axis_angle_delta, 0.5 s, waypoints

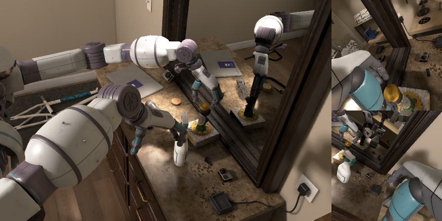R 578 -384 1324, 0 0 -100, 100 0 0, 119, tips 21 -14 152, 30 130 154, 6 130 155. L 958 -36 1124, 2 -1 -100, -69 72 -2, 62, tips 23 -17 153, 29 -99 155, 6 -98 154. Base. Camera 314 -1003 2052, 32 68 -66, 92 -38 5

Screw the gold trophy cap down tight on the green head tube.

right position: -0.1 0.0 0.0
left position: -5.9 2.3 5.6; rotation: 0.00 -0.02 1.00 20.2; gripper: 6.2; thumb: -0.2 0.0 0.0; index: 0.0 0.0 0.0; middle: 0.0 -0.1 0.0
base: 0.0 0.0 0.0
